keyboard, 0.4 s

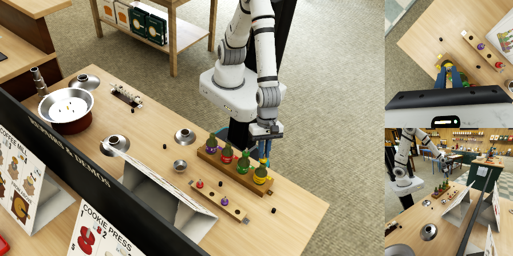R 277 888 736, 5 94 -32, -99 -1 -17, 12. Camera 1086, 1 72 70, 100 -2 0

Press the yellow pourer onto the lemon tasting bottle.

> d7 f4 w2 x11
